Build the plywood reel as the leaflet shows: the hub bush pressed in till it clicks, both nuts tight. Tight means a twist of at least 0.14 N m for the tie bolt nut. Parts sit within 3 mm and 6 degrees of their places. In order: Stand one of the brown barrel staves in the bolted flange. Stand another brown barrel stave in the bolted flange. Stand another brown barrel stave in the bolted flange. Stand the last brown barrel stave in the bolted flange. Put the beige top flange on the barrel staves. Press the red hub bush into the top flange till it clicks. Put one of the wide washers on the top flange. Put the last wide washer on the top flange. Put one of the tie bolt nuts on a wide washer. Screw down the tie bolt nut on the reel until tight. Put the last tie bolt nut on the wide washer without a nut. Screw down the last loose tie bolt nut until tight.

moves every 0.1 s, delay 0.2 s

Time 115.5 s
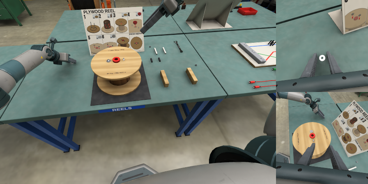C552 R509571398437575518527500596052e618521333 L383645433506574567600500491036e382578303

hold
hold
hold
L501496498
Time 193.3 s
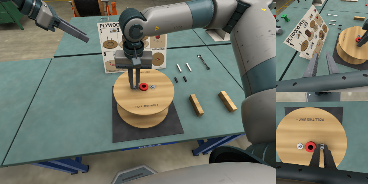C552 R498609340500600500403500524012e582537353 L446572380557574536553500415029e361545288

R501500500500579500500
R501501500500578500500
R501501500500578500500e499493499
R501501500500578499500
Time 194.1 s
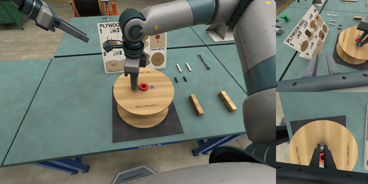C552 R498609340500600499533501594012e582533352 L446572380557574536553500415029e361545288

R501501500501578500500
R501501500500578500500e497490498
R501501500500578500500
R501501500500579500500
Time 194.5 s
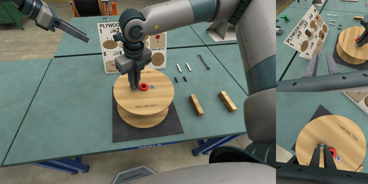C552 R498609340500600500592500539012e582530352 L446572380557574536553500415029e361545288

R501501501500579499500
R501501501500579499500
R501501501500575499500e497491499
R501501501501555500500
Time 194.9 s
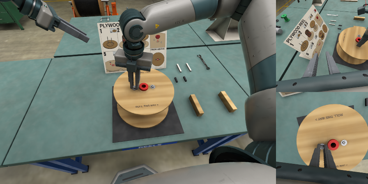C552 R498609340500600500591500458012e581526351 L446572380557574536553500415029e361545288

R501500500501533500515
R501500500501514500506
R501500500
hold
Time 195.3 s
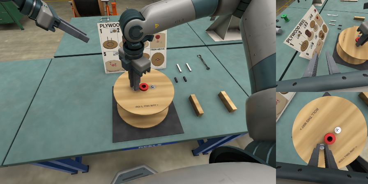C552 R498609340500600500561500421018e581525351 L446572380557574536553500415029e361545288

hold
R500496499
R501493499
R501493500
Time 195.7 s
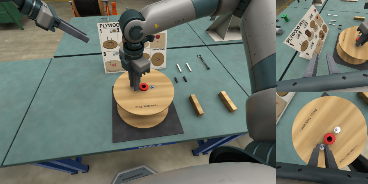C552 R498609340500600500561500420018e581524351 L446572380557574536553500415029e361545288

R501495499500496500500
R500497499500478500500
R500499499500456500500
R500499499500438500500e500509502
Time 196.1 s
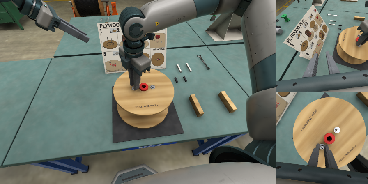C552 R498608340500600500565500424018e581524350 L446572380557574536553500415029e361545288

R501500499500429500500
R501499499500426500500
R501499499500425500500
R500499499500425500500e500511503
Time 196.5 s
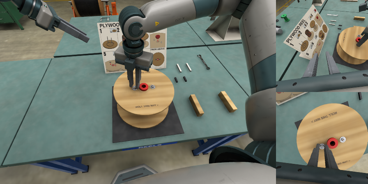C552 R498607340500600500598500482018e582526351 L446572380557574536553500415029e361545288

R501500499500424500500
R500499499500424500500
R501500499500424500500
R501499499500425500500e501510502
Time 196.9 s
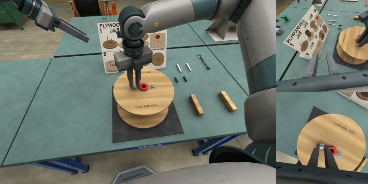C552 R498608340500600500581500558018e582530352 L446572380557574536553500415029e361545288

R501499499500425500500
R501499499500425500500
R500499499500424500500e501510502
R500499499500424501500
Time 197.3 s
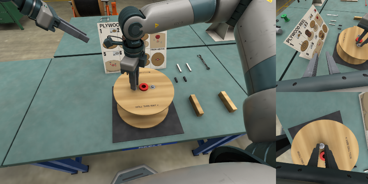C552 R498608340500600500514500599018e582533352 L446572380557574536553500415029e361545288

R500500499500424500500
R501500499500424500500e500508501
R501499499500424500500
R501499499500425500500
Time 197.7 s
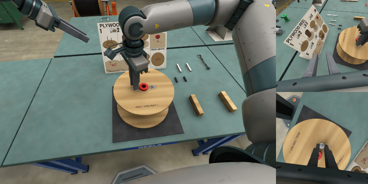C552 R498607340500600500438500579018e582536353 L446572380557574536553500415029e361545288

R501499499500425500500
R500500499500425500500e499509502
R501500499500424500500
R501499499500424500500
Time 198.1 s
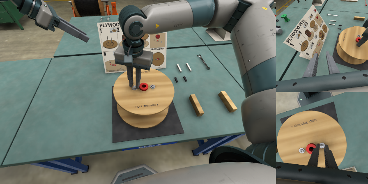C552 R498607340500600500401500510018e582538353 L446572380557574536553500415029e361545288

R501499499500424500500e500508501
R500499499500424500500
R500499499501428500500
R500499499501447500500
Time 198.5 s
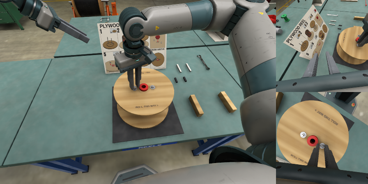C552 R498608340500600500424500435018e582541353 L446573380557574536553500415029e361546288

R500500499501469500500
R501503499
R501505499
R501505499
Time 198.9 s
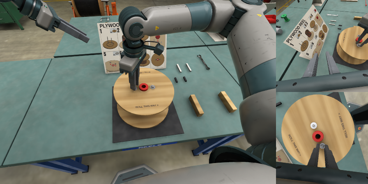C552 R498608340500600500461500408018e582542353 L446572380557574536553500415029e361545288

hold
hold
R500499499500500500482
hold
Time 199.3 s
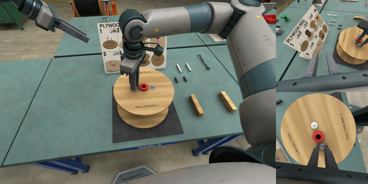C552 R498609340500600500461500408018e582543353 L446572380557574536553500415029e361545288

hold
R501499499
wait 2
R501499499500522500500e501497500
R501499499500545500500
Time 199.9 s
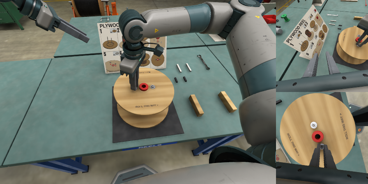C552 R498609340500600500461500408012e582543354 L446572380557574536553500415029e361545288

R501499499500564500500e499492499
R501499499500572500500
R501499499500574500500
R501499499500575500500
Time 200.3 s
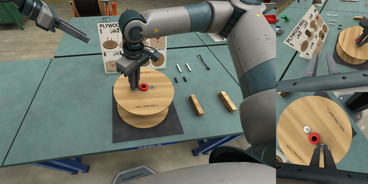C552 R498609340500600500420500441012e582541353 L446572380557574536553500415029e361545288

R501499499500575500500e501495500
R501499499500575500500
R501499499500576500500
R501499499500576500500e500493499
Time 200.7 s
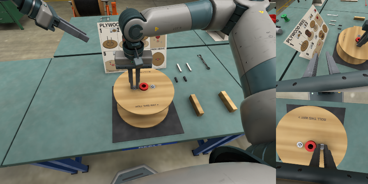C552 R498609340500600500401500516012e582539353 L446572380557574536553500415029e361545288

R501499499500576500500
R501499499500575500500
R501499499500575500500e499493499
R501499499500575500500
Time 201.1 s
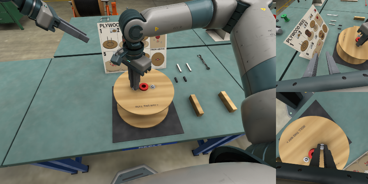C552 R498609340500600500443500582012e582537353 L446572380557574536553500415029e361545288

R500499499500576500500
R500499500500576500500e499492499
R500499500500576500500
R500499500501576500500
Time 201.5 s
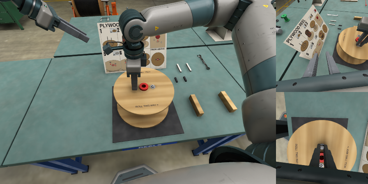C552 R498609340500600500520500598012e582535353 L446572380557574536553500415029e361545288

R501499500501576500500
R501499500501576500500e500493499
R501499500501575500500
R501499500500575500500e498489498
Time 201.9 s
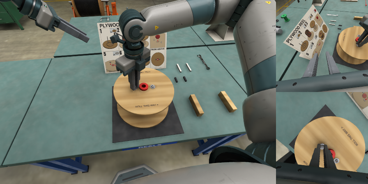C552 R498609340500600500585500553012e582532352 L446572380557574536553500415029e361545288

R501499500500575500500
R501499500500576500500
R501499500500576499500
R501499500500572499500
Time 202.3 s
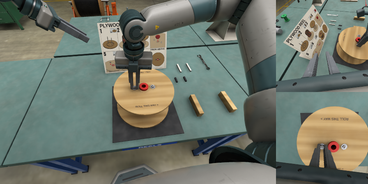C552 R498609340499600500597500476012e582529352 L446572380557574536553500415029e361545288

R501499500500553499500
R501499500501531500514
R501499500501514500506
hold
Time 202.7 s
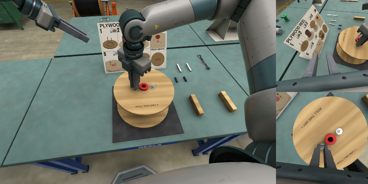C552 R498609340500600500564500423020e582528351 L446572380557574536553500415029e361545288

R501499499500501500500
hold
R500496499
R500493500
R500493500
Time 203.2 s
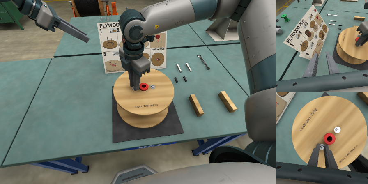C552 R498609340500600500561500421018e582527351 L446572380557574536553500415029e361545288

R501495499500496500500e499496499
R501497499500478500500e499500500
R501499499500456500500
R500499499500438500500
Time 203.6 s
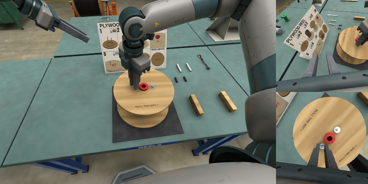C552 R498608340500600500562500422018e582526351 L446572380557574536553500415029e361545288

R501500499500429500500
R501499499500426500500e500510502
R501499499500425500500
R501499499500425500500
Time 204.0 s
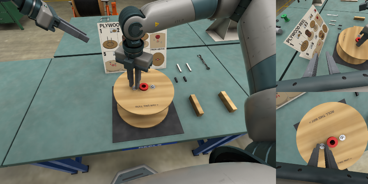C552 R498608340500600500596500473018e582529352 L446572380557574536553500415029e361545288

R500499499500425500500
R500499499500424500500e499509502
R500500499500424500500
R501500499500424501500
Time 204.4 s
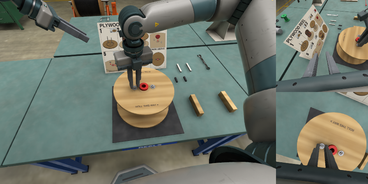C552 R498607340500600500587500550018e582532352 L446572380557574536553500415029e361545288

R501499499500424501500
R501499499500425501500e500508501
R501499499500425500500
R501499499501425500500
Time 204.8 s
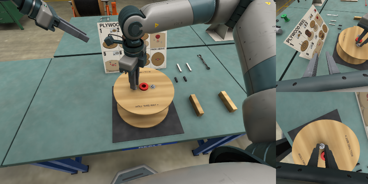C552 R498607340500600500523500597018e582535352 L446572380557574536553500415029e361545288

R500499499500424500500
R500500499500424500500
R500500499500424500500e499507501
R501500499500424500500
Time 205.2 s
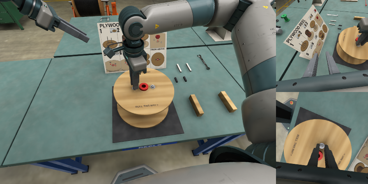C552 R498607340500600500446500584018e582537353 L446572380557574536553500415029e361545288

R501499499500424500500
R501499499500425500500
R501499499500425500500
R501499499500425500500e499507501
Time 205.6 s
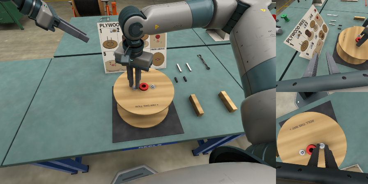C552 R498607340500600500402500519018e582539353 L446572380557574536553500415029e361545288

R501499499500424500500
R500499499501424500500
R500499499500428500500
R500500499500447500500
